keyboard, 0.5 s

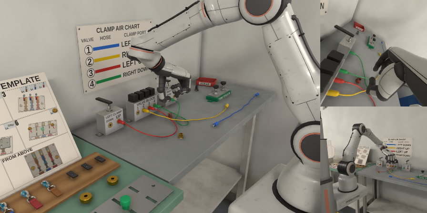R 55 388 1030, 10 99 10, 78 -14 61, 12, tips 25 43 154, 25 90 156, 9 62 105, -14 57 94, -30 56 84. Base. Camera 479, 0 38 93, 100 0 0

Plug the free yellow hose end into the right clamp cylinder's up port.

> d108 r6 w40 k2 e25 j3
